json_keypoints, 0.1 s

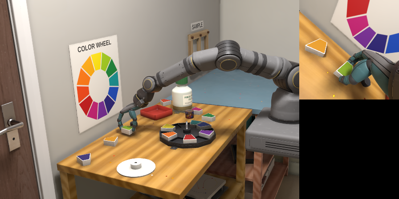R 645 223 29, 1 14 -99, 100 1 1, 43, tips 13 12 105, 18 67 105, 4 68 105. Base. Camera -123 1344 552, 48 -83 -29, -87 -49 -6
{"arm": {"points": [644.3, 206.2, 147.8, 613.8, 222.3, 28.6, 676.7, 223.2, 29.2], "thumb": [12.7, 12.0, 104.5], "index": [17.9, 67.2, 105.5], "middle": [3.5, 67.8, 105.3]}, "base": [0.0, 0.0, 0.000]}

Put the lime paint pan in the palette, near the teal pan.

{"arm": {"points": [628.1, 200.1, 178.0, 612.3, 209.3, 57.0, 657.7, 223.2, 61.5], "thumb": [13.8, 31.1, 101.5], "index": [17.7, 53.8, 103.3], "middle": [3.5, 59.3, 104.1]}, "base": [0.1, -0.1, 0.000]}
